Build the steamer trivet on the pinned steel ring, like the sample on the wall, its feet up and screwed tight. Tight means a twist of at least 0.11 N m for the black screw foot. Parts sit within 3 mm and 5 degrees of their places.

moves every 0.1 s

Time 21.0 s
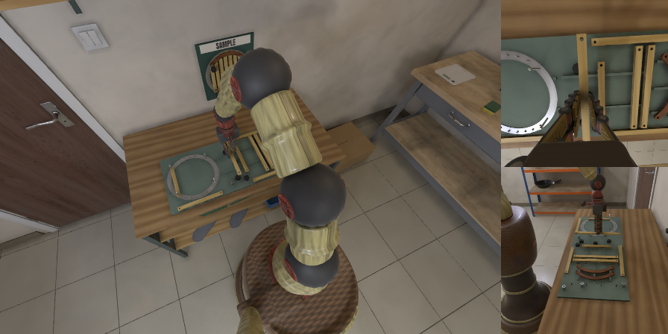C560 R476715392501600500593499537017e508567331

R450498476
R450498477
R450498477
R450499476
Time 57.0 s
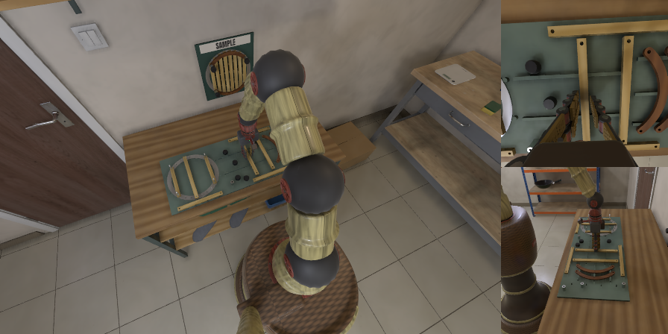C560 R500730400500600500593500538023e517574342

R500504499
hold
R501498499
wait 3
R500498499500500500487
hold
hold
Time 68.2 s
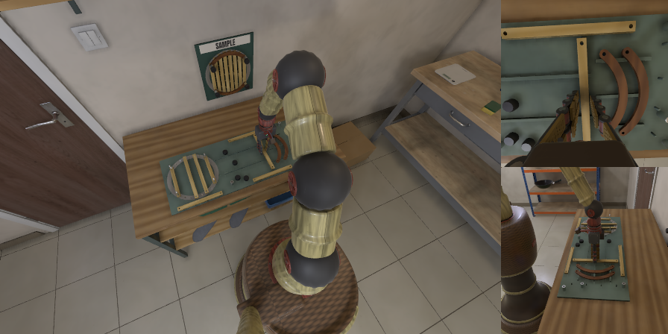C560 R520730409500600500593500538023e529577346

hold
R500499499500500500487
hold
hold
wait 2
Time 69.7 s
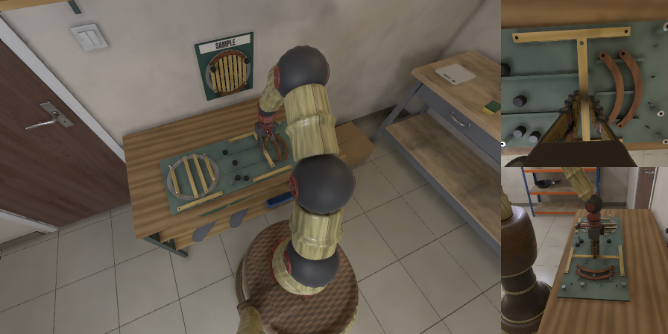C560 R519722408500600500593500538017e528571341

R465471485
R453487480
R448497478
R447498478
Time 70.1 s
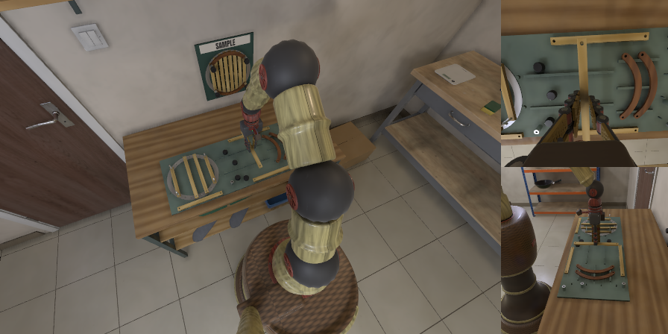C560 R501715401501600500593499538017e519566335

R448498477
R448498477
R448498477
R448499478
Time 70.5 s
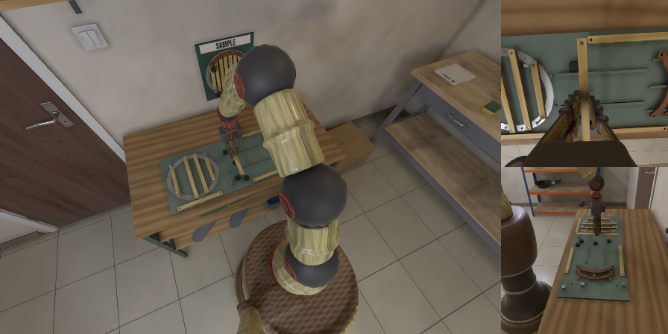C560 R479714392501600500593499538017e508565330

R448499478
R448499478
R449498478
R450498478
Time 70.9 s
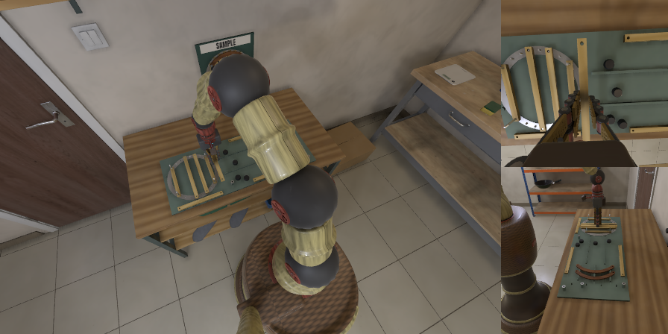C560 R457715383501600500593499538017e497567325

R449498478
R449499478
R449499479
R451500479
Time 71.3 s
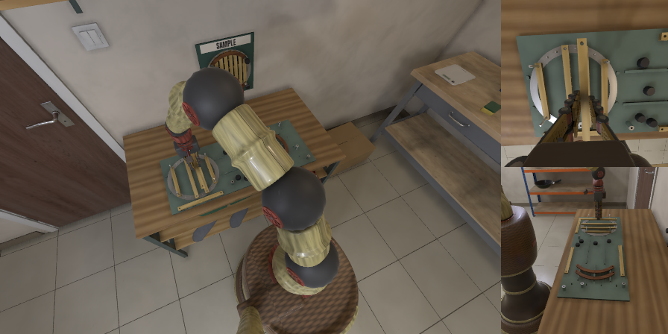C560 R435714374501600500593499538017e486570321

R459511482
R470523487
R485526493
R496521498500500502500
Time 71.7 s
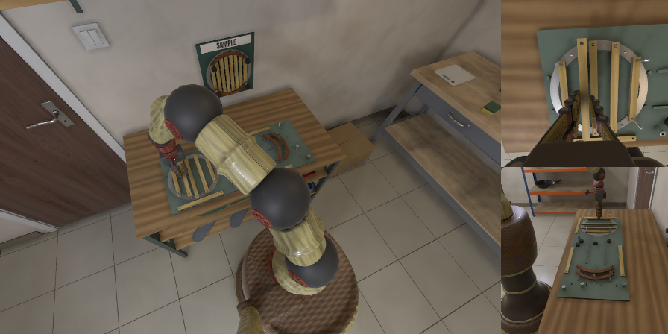C560 R422723369501600500593499538017e477577320

R502510500
R503502499
hold
hold
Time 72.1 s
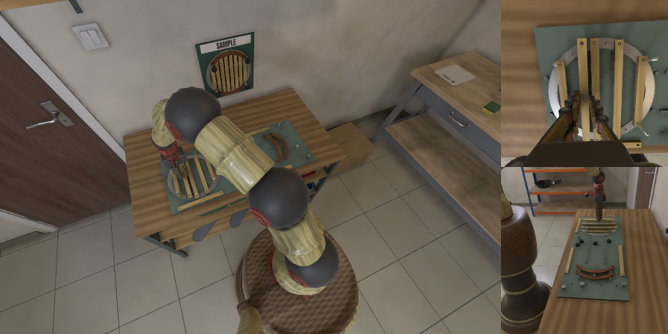C560 R422726368500600500593500538017e476579321

hold
hold
R502498501
R503499501
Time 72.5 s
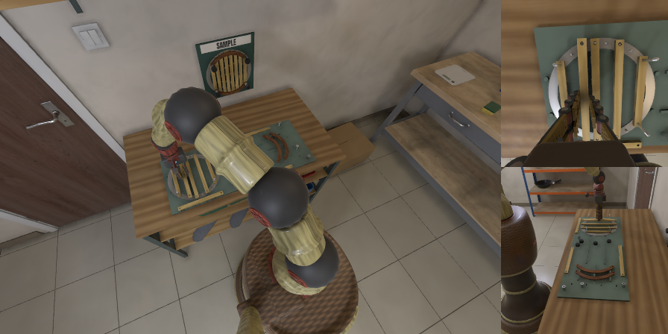C560 R422726369500600500593500538017e476579321

hold
hold
hold
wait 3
R502500499500499500500
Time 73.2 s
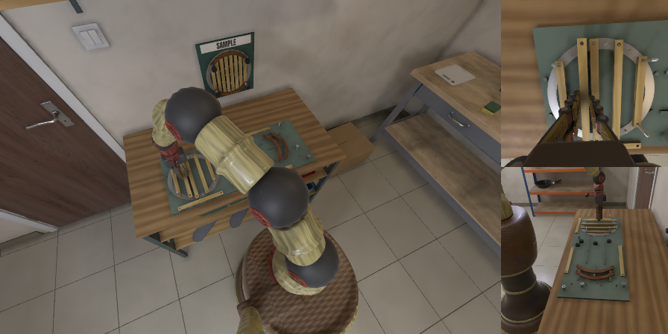C560 R422726369500600500593500538017e476579321

R502503498
R502504498
R501503499
R501503499
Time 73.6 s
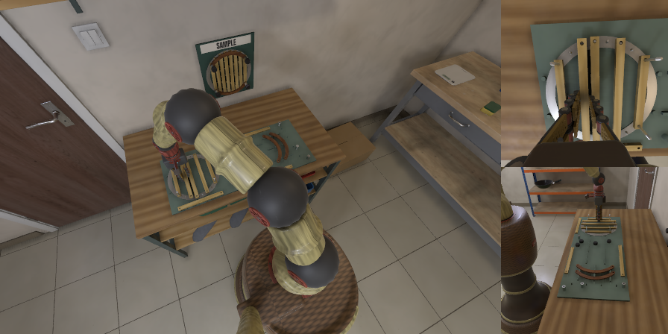C560 R422728368500600500592500539017e476580322

R501503499
hold
hold
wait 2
R501498500500500500510
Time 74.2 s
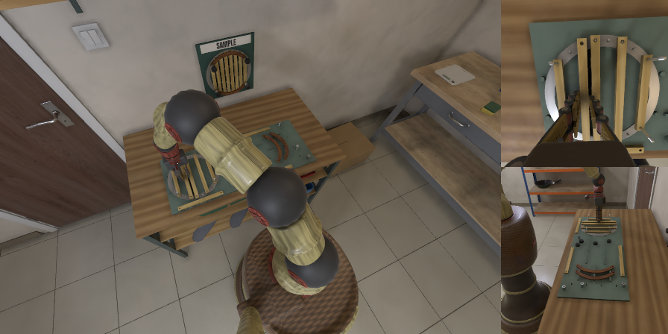C560 R422729368500600500592500539017e475581322

R501498500500500500506
hold
hold
hold
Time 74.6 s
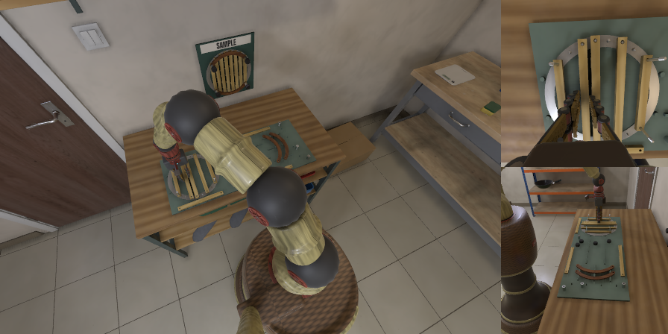C560 R422729368500600500592500539022e475581322

hold
hold
hold
R502489499
R504478499
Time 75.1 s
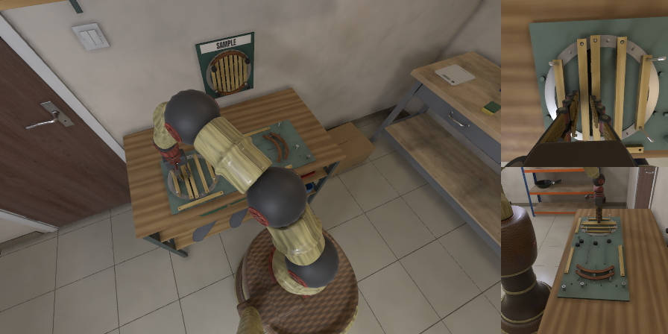C560 R423728368500600500592500539023e476580321

R510468500501497500500
R520467501500494500500
R530475502500489500500
R538487502500484500500
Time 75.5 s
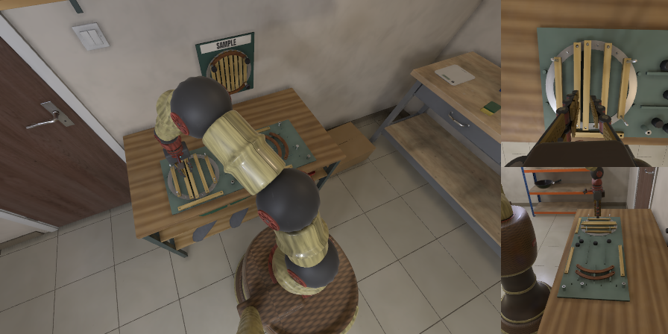C560 R430716369499600500588500547023e483571319

R542495502500482499500
R544497503500482499500
R546499503500481499500
R547499503500481500500
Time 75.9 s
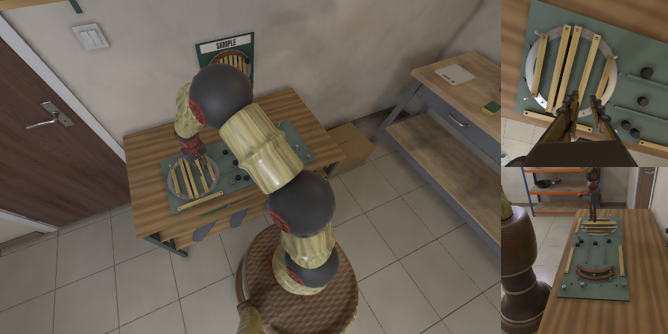C560 R448716370500600500572500569023e492565319

R547498502500482499500
R547498502500482499500
R546498503500481499500
R547499503500481499500
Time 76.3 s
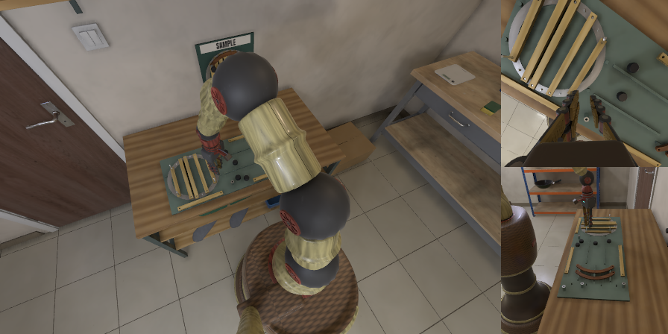C560 R467715371499600500551501586023e502561320

R547499503501481499500
R547499503501482499500
R547499502500482499500
R547499502500481499500
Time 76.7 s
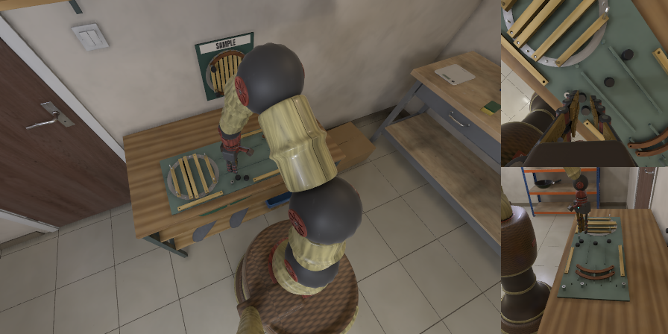C560 R486716372499600500526500597023e512559321

R547498503501481499500
R547498503501482499500
R546498503500482499500
R546499502500482499500
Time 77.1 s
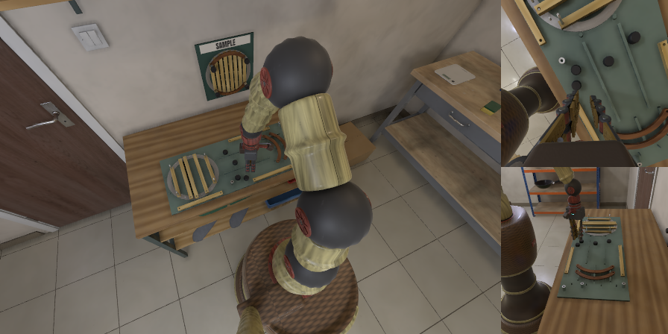C560 R505716374499600500499500600023e522557321

R547499503500481499500
R547499502500481499500
R544499502501483499500
R538500502501485498500
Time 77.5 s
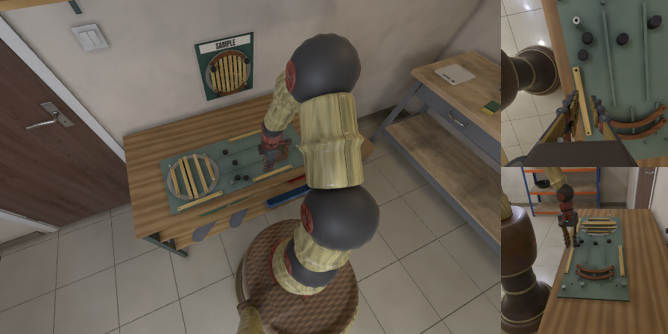C560 R524716374498600500472500596023e532556322

R526504502500489498500
R513508501500495499500
R504506501
R501501500
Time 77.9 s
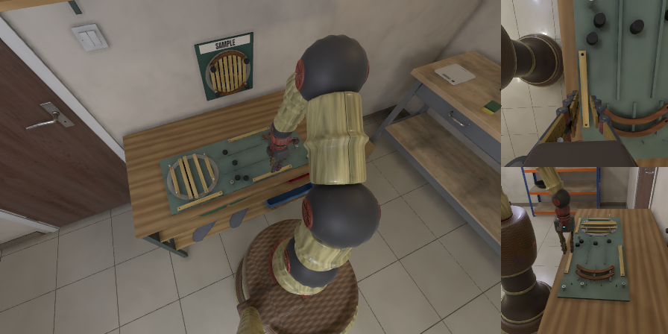C560 R531719375499600500463500593023e535558324

hold
hold
hold
R500499499
R499499499
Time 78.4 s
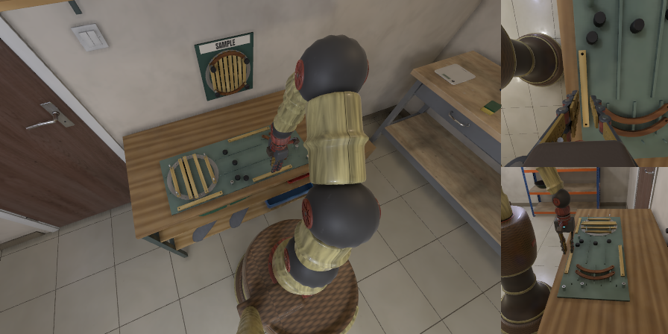C560 R531719375500600500463500593023e535558324

R499499498
R499499498
hold
hold
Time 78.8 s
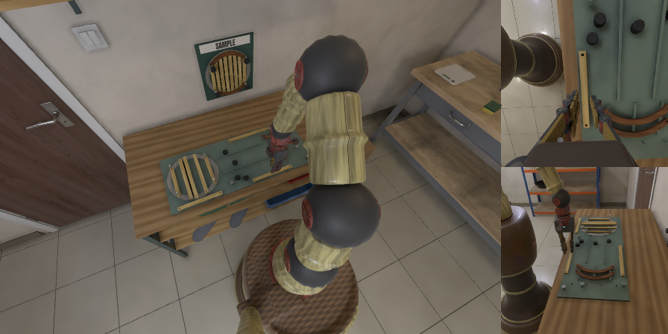C560 R531719375500600500463500593023e535558324

hold
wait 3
R501508499500499500500
R501518499
R501524499
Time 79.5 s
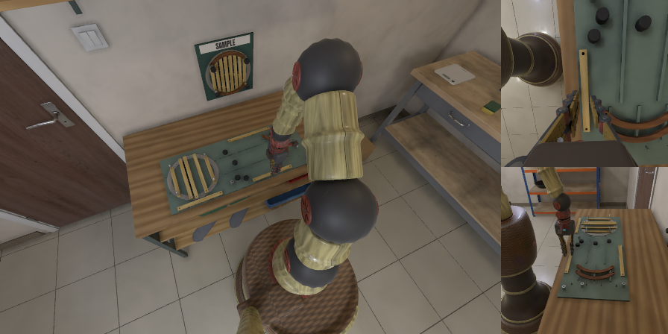C560 R531724375500600499462500592023e535561327

R500523500
R500518500
R500511498
R500504499
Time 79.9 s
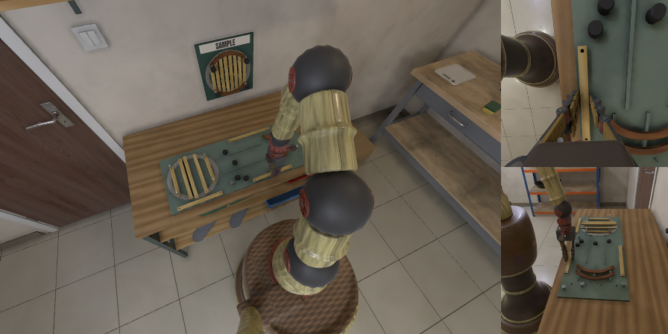C560 R531731375500600500462500592023e535566332

hold
hold
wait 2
R501498499500500500486
hold
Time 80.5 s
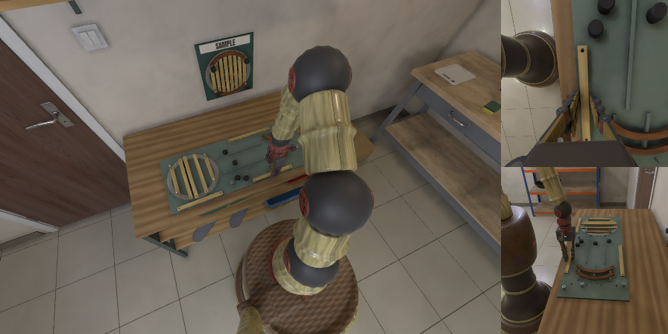C560 R531732375500600500462500592023e535567333

hold
hold
hold
hold
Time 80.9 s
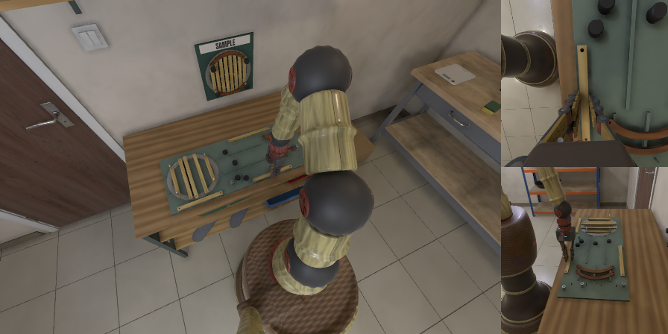C560 R531732375500600500462500592018e535567333

hold
hold
hold
hold
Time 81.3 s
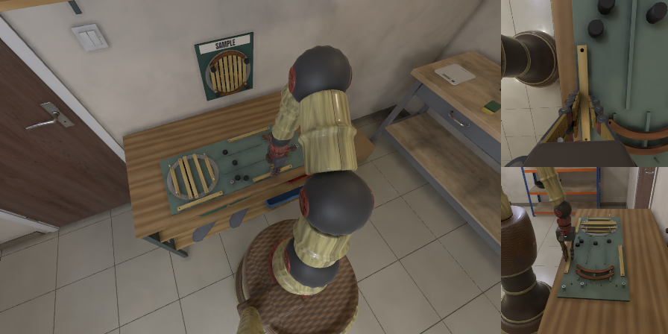C560 R531732375500600500462500592017e535567333

R500488499
R498476499
R492464499501502500500
R483461496500505500500
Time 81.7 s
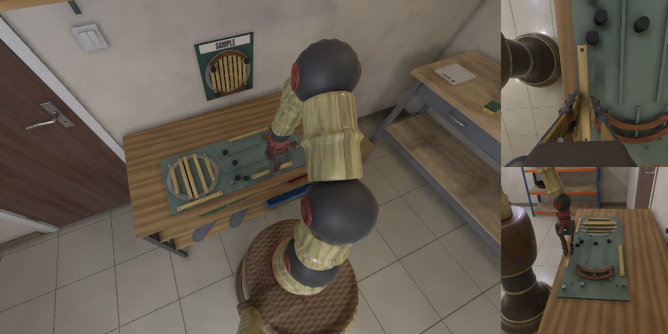C560 R529721375500600501464499593017e534561327

R471469497500511500500
R460483496499516500500
R453494496499519501500
R449498496499520501500
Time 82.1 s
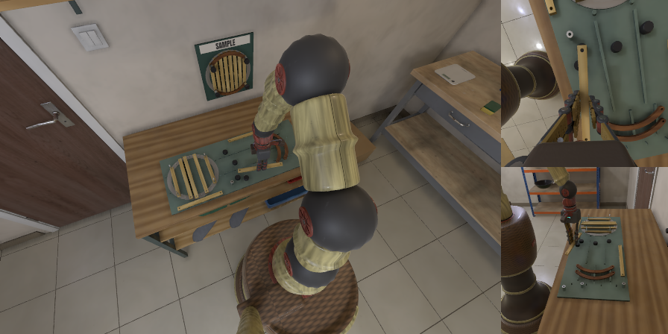C560 R512715374501600500487500599017e527556321

R449499494500520501500
R448498494500520501500
R448498494500520502500
R448499494500520502500
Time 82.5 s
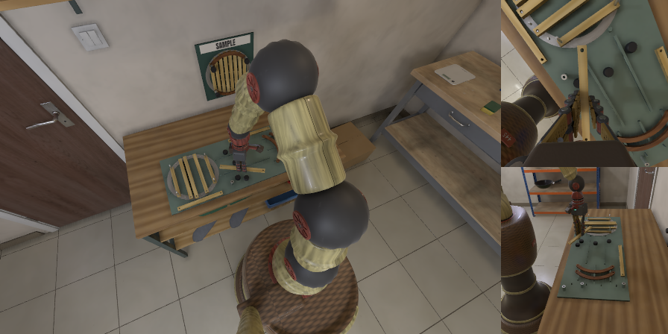C560 R491715372501600500516500599017e516557320

R449500494500520502500
R449499495500520502500
R449499495499520502500
R449498495499520501500
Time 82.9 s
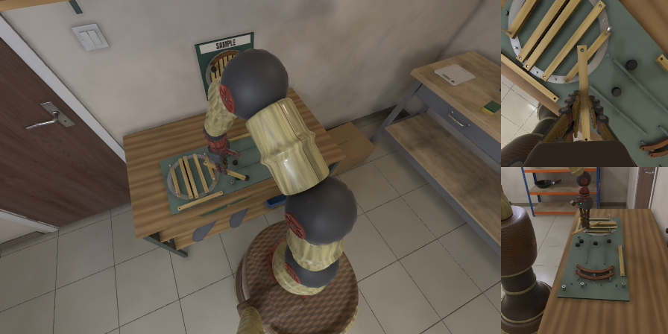C560 R469715370501600500544500590017e505560319

R449499495500520501500
R449499495500520501500
R449498495500520502500
R450498495500520502500
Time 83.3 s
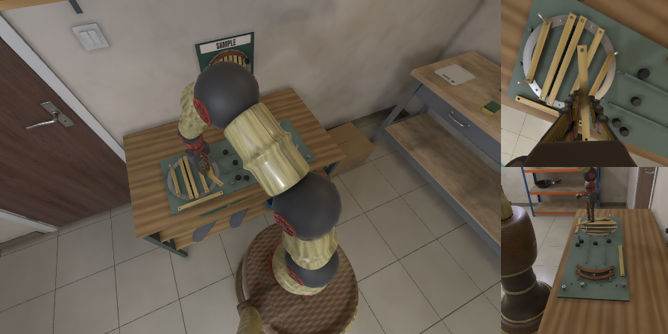C560 R447715368501600500568499573017e494564318

R450499495500520502500
R450499495500520501500
R450499495500520501500
R452501495500519501500
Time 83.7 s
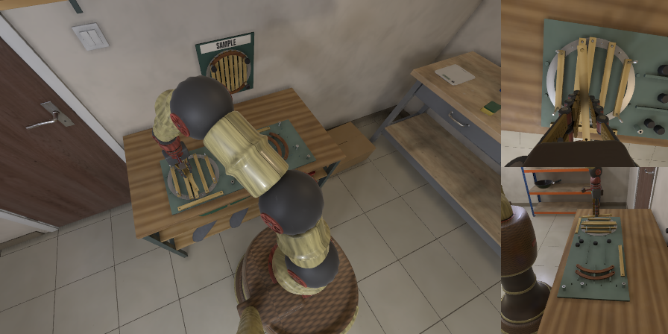C560 R426715366501600500586499551017e483570317

R462511496500515502500
R474522497500510502500
R487525499500505502500
R497520500500502501500
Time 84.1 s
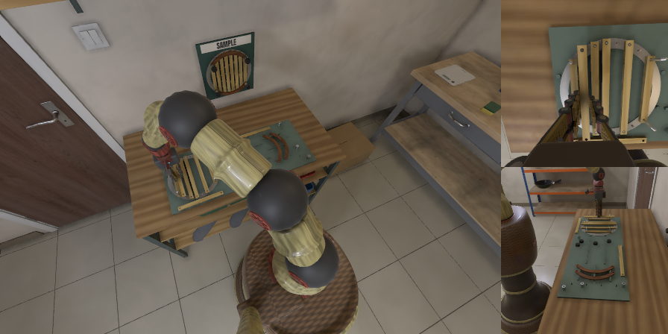C560 R416724365500600500592500539017e474579318

R502511499
hold
hold
hold
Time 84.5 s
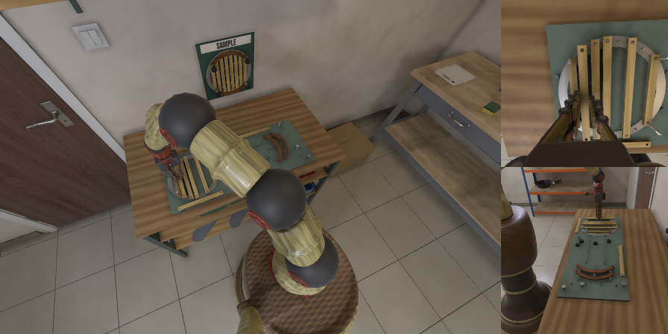C560 R416726365500600500592500539017e473580319

R501499500
hold
R502498501
hold
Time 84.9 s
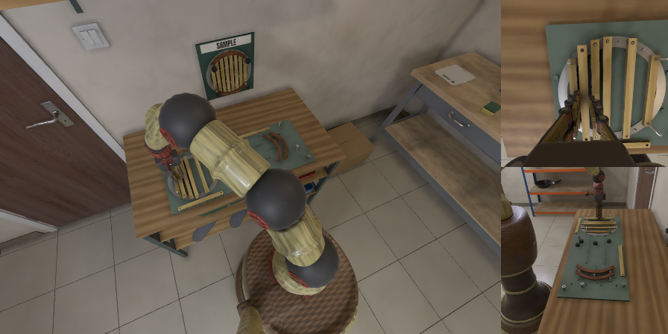C560 R416726366500600500592500539017e473581319

hold
hold
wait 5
R502497499
hold
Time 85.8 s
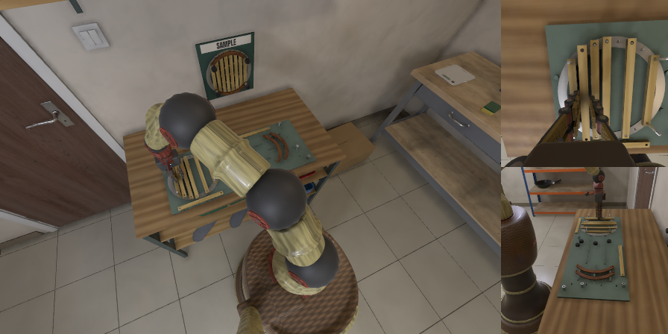C560 R417726366500600500592500539017e474581319

hold
hold
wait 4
R501501500
R501504500
